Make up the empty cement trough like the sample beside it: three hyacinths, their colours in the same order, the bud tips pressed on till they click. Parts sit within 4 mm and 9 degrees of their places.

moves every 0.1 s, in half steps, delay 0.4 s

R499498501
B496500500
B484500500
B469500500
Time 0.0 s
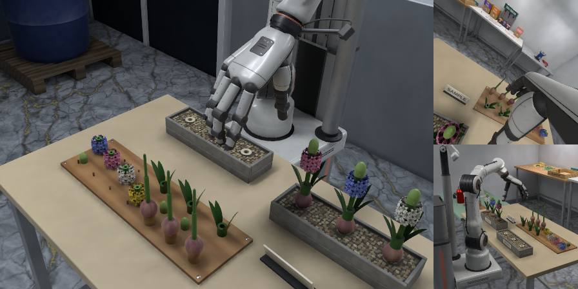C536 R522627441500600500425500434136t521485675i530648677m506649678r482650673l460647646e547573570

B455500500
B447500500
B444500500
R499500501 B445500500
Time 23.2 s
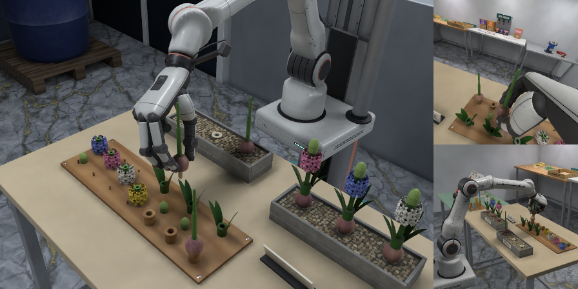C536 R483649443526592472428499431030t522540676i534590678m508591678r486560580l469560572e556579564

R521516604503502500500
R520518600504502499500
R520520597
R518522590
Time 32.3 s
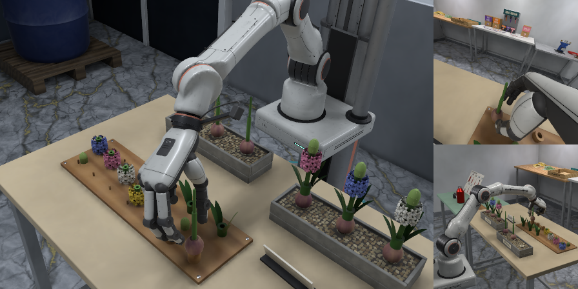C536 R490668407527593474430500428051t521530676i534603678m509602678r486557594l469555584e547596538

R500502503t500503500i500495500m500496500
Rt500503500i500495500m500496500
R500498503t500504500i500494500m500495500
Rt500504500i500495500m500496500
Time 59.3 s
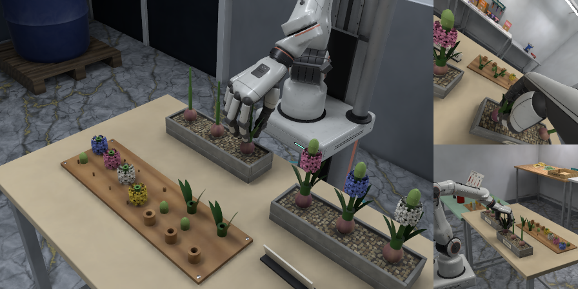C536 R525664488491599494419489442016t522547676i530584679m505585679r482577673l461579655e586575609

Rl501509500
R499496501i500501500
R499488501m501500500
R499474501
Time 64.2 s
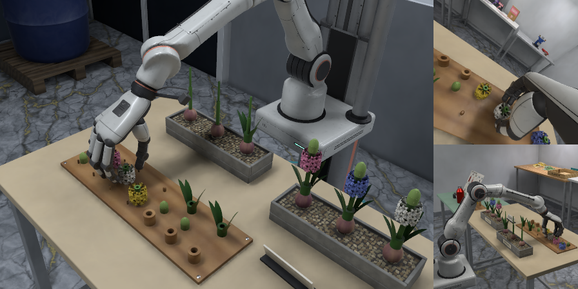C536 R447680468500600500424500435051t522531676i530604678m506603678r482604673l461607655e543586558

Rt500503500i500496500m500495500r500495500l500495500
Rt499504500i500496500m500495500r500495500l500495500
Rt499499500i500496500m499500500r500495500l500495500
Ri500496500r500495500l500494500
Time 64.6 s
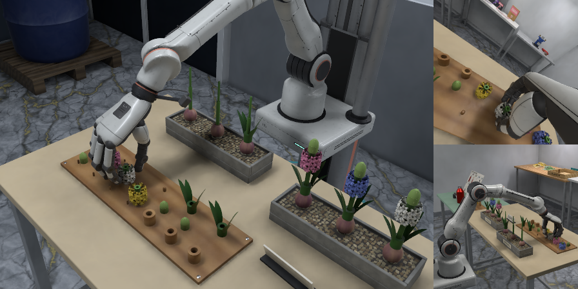C536 R447681468500600500424500435041t522535676i530599678m506597678r482597673l461601655e543586558

Rt500502499i500501500m500498499r500497500l500496500
Rt501507499i500500499r500499500
Rt501510498i500498499m500496499
Rm500496499
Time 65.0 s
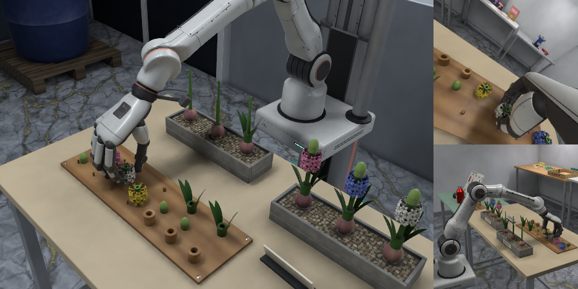C536 R447681468500600500424500435038t521535677i530594678m505594678r482591673l461594655e543586558

R500496503t500506499
R500488503
R501476501
R507456504
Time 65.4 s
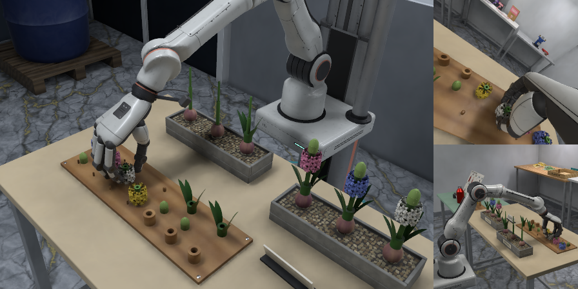C536 R447681468500600500424500435034t522538676i530594677m505594678r482589673l461591655e543586558

R516440507t499506499i500497500m500496499
R534428511500498500500
R551424516t499507499
R564426520500498500500t500507499i500497499
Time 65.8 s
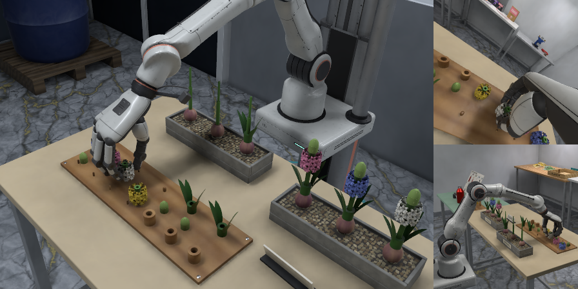C536 R447679468500600500424500435033t522539676i530593677m505593678r482589673l461591655e543585558

R571432525501496499500m501496499
R578438526501496499500t501509498i499495499m501494498r500498500l500498500
R580440524501496499500
R581444526
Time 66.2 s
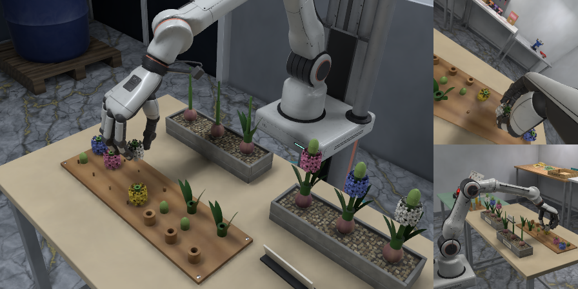C536 R454664470500600500425500434032t521539676i530593678m505593678r482589673l461591655e551580564

R582448527501496499500
R584450529501496499500
R585450527501496496500
R587450529501496496500
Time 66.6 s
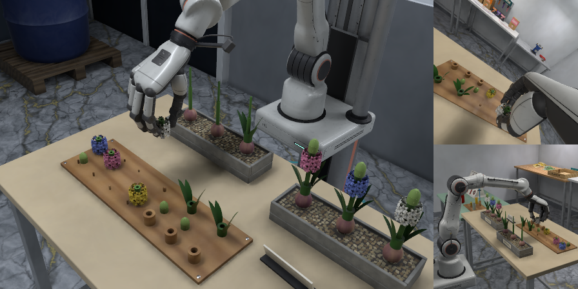C536 R472649476499600499427499432030t521540676i529592678m506592678r482587673l460590655e564575574

R587454529501496499500
R587454529501496499500
R584458529
R577464524503498497500
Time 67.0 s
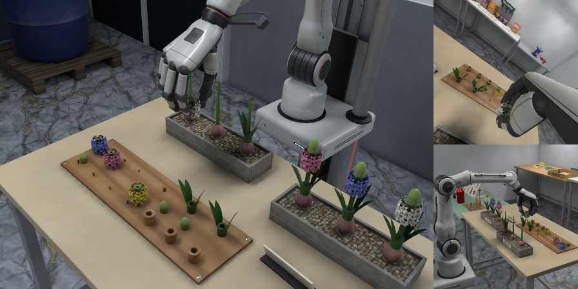C536 R491638481499600499428499430029t521541676i529591678m506591678r482587673l460589655e577572586

R564470520
R543480514
R526488508
R511496503
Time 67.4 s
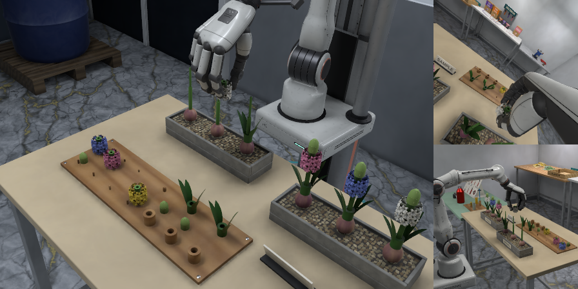C536 R509628487499600499430498429029t521541676i529591678m506591678r482587673l460589655e586573599

R503498503
hold
hold
hold
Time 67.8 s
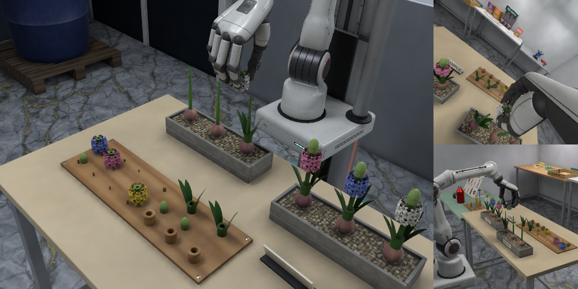C536 R518624490499600500430499429029t521541676i529591678m506591678r482587673l460589655e589574606

hold
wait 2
Rt499507499i500496499m500496499
R500500500
hold
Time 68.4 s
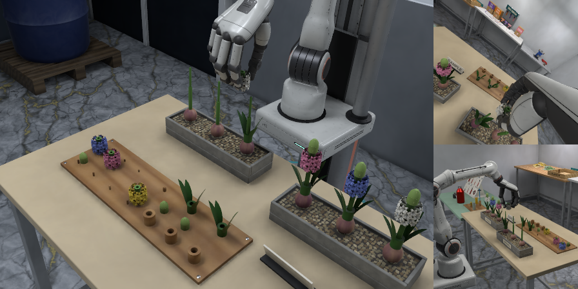C536 R518624490500600500430500429029t521541676i529591678m506591678r482587673l460589655e589574606

R499500501t500509498i500495499m500495499r500499500l500499500
hold
hold
R508500497
R520502494
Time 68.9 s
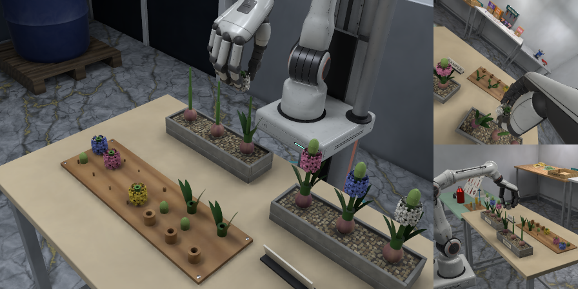C536 R518624490500600500430500429029t520541676i529591677m506591678r482587673l460589655e589574606

R528506491
R531512488
R521516493
R507518498
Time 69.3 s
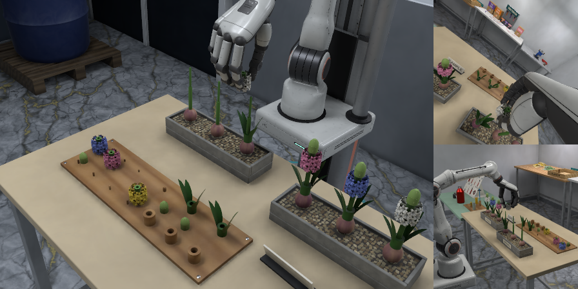C536 R519625489500600500430500429029t520541676i530590678m506591678r482586673l460588655e589574606

R501518501
R500520503499498499500
R500530503
R499540501
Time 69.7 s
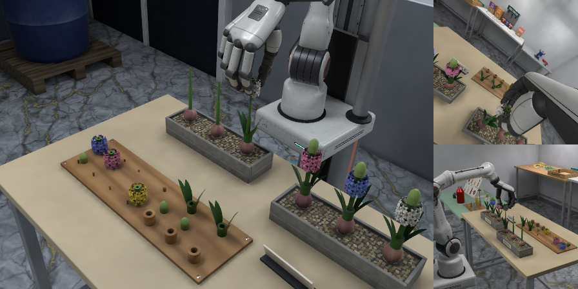C536 R524628487500600501430500429029t520541676i530590678m506591678r482586673l460588655e588575607

R499544501
R499542501t501509498
R500534503
R501526501
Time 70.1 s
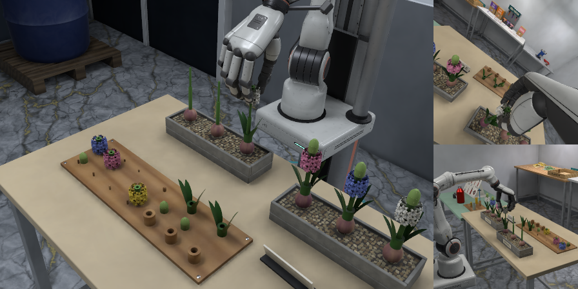C536 R525634488500600500431500428029t520541676i530590678m506591678r482586673l460588655e588575608

R501516501
R499510501
hold
hold
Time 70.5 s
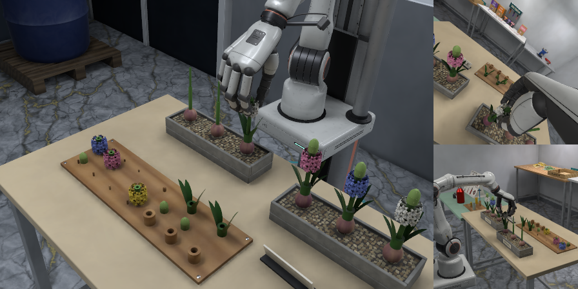C536 R525642487500600500431500428029t521541676i530590678m506591678r482586673l460588655e588575608

hold
Rt501505499i500498499m500498499
R501500501t500499500i500499500m500499500
Ri500501500m500501500r500501500l500501500
R499500501t500499500i500502500m500502500r500502500l500502500
Rt500499500i500503500m500503500r500503500l500503500
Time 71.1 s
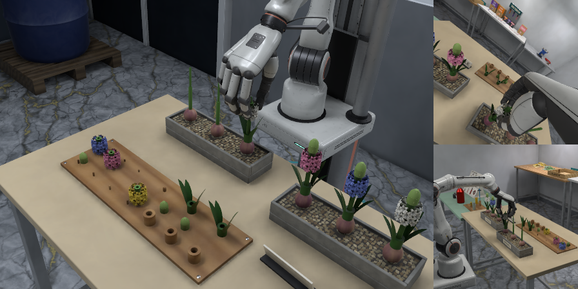C536 R525644487500600500431500428028t521541676i530590678m506591678r482586673l460588655e588575608

Rt500498500i500503500m500503500r500504500l500504500
Rt500491500i500508501m500510500r500513500l500512500
Ri500508501r500514500l500514500
Rt501495500i500506500m500506500
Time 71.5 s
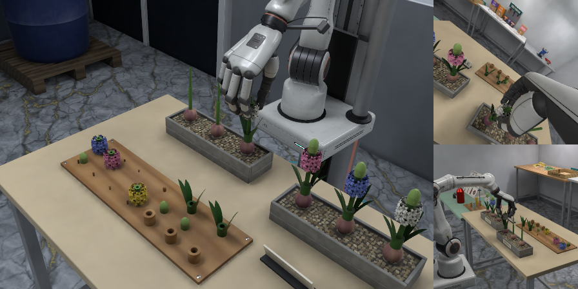C536 R525644487500600500430500428032t521539677i530592678m505592678r482587673l460589655e588575608

hold
hold
R500488500
R500474500t500504500i500498500m500496500r500497500l501497500
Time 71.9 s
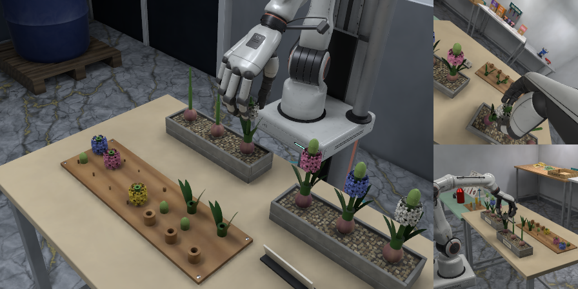C536 R525644487500600500431500428048t521531677i530599678m505601678r482599673l460601655e588575608

R499454501t500510500i500492500m500491500r500491500l501492500
R499442496500502500500t500504500i500496500m500496500r500494500l500494500
R493452473500508500500t500505499m500499499r500494500l500494500
R484472448500514500500t500501500i500498500m500497500r500498500l500498500
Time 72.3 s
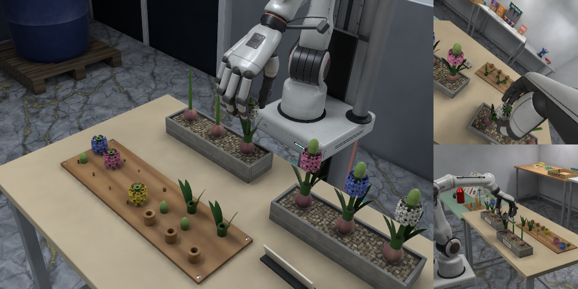C536 R525643487500600500430500428050t521530677i530602678m505603678r482603673l460605655e588575608

R472494428501522501500t500503500i500496500m500495500r500496500l500496500
R465508421500530500500t500503500i500496500m500495500r500497500l500497500
R461518428500534500500t500504500i500496500m500496500
R458522437499534501500t500502500i500499500m500499500
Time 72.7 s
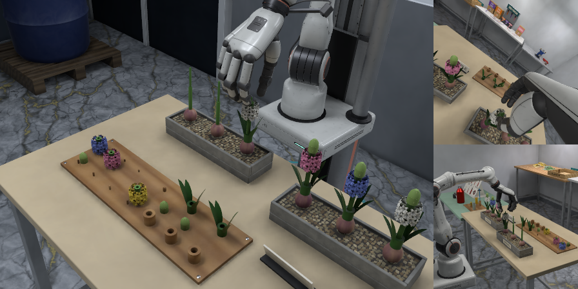C536 R524633485500600499428500430038t522537676i530597678m505597678r482595673l461598655e587574606

R458524445499534501500i500499500m500499500
R458526451499536501500t500501500i500499500m500499500
R458526457499534501500t500505499i500497499m500498499
R456528460499534501500t500501500i500499500m500499500
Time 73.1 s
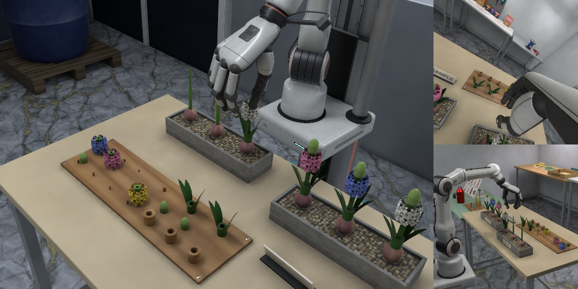C536 R517633469501600501415501447029t522541676i530592678m505591678r482591673l461594655e578572587

R454530464500534503500m500501500
R454532467500534503500
R453532471499534501500
R449534472499534501500
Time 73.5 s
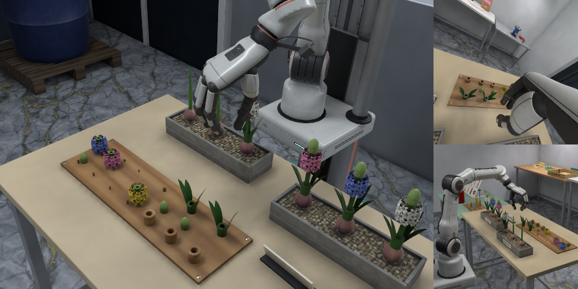C536 R508639457501600500404501472025t522543676i530590678m505590678r482591673l461594655e572575569

R449538475500534500500
R447544477500534500500
R442550480500534503500
R442556482500534503500
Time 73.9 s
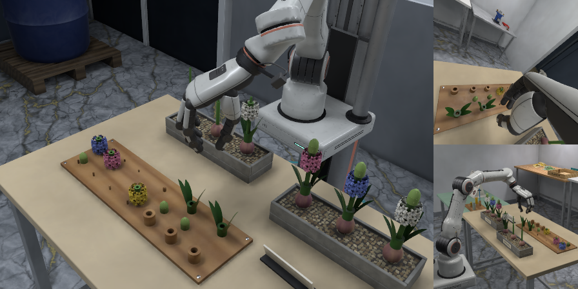C536 R497646449500600500400500498026t522543676i530590678m505590678r482591673l461594655e565581552

R452560489500528500500
R463560495499522501500
R479544499499512501500
R492526500
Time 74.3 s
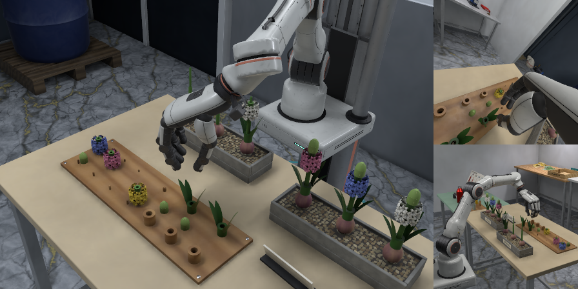C536 R485656443500600500403500525026t522543676i530590678m505591678r482591673l461594655e557593536

R497510503
hold
hold
hold
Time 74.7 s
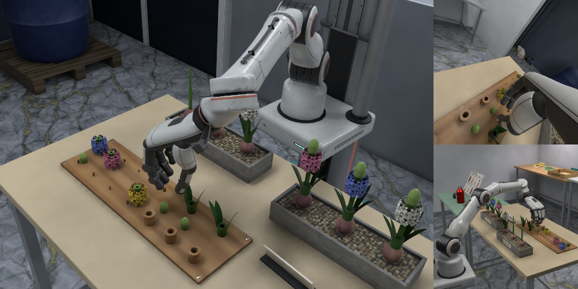C536 R477668441500600500409500541026t522543676i530590678m505591678r482591673l461594655e551603527

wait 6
R500496503
hold
hold
hold
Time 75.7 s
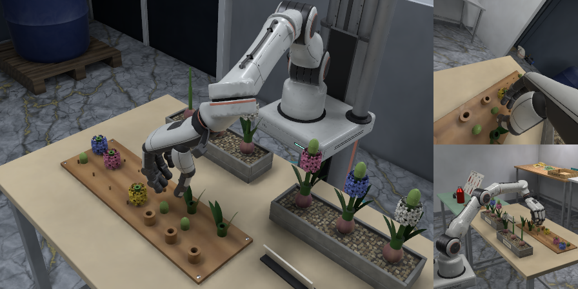C536 R476671441500600500409500541026t522543676i530590678m505591678r482591673l461594655e551603527

R497504503
R493512502
R489526500
R489536500
R493540502
R497534503
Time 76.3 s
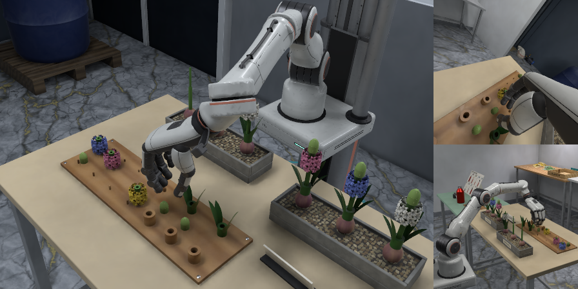C536 R476671441500600500409500541026t522543676i530590678m505591678r482591673l461594655e551604527

R500522503
R500510503t500502500i500498500m500497500r500497500l500497500
R501504501t500504500i500496500m500495500r500495500l500494500
R501504501i500495500m500495500r500495500l500494500
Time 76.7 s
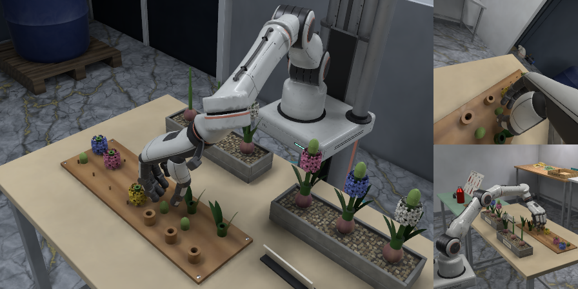C536 R474679441500600500409500541026t522543676i530590678m505591678r482591673l461594655e549606526

Rt499504500i500495500m500495500r500495500l500494500
Rt499503500i500495500m500495500r500495500l500494500
Rt500499500i500499500m500495500r500495500l500494500
Ri500501500m500495500r500495500l500494500
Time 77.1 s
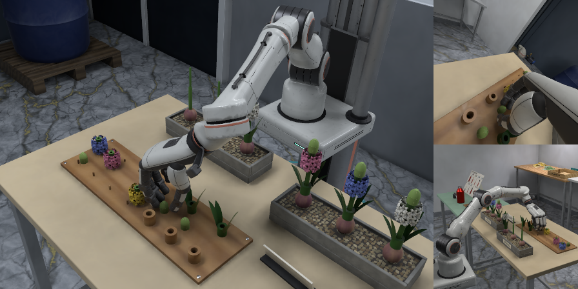C536 R474682441500600500409500541024t522544676i530589678m505589678r482589673l461592655e549606525

Rm500495500r500495500l501494500
Rm500495500r500494500
Rt500501500i500499500m500499500r500497500l501500500
Rt500506499i500496499m500500499l500501500
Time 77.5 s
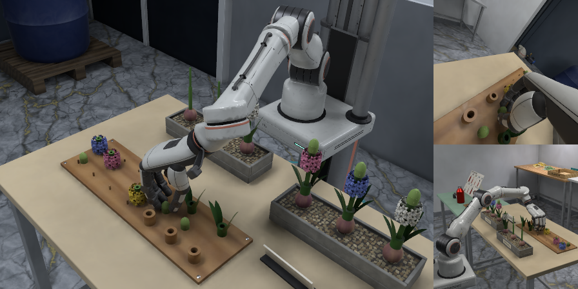C536 R474683441500600500409500541014t521547677i530584678m505581678r482582673l460583655e549606525

hold
Ri500497499m500498499l500499500
R500496503t500507498i500495499m501497499r500499500
R500486503t501513496i499492498m501495498
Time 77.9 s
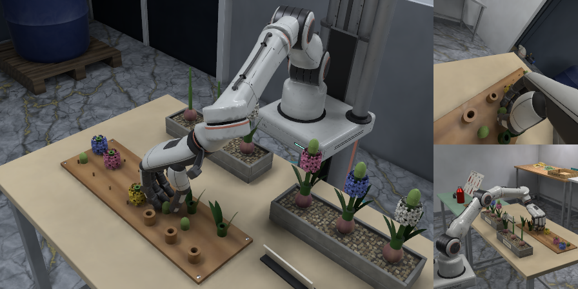C536 R474683441500600500409500541014t522546677i530585678m505577678r482575673l461578655e549606525

R500472503t502520493i499489496m501494497
R500450503t502521493i499488496m500493497
R500430503t502521493i499487495
R503412506i499486495
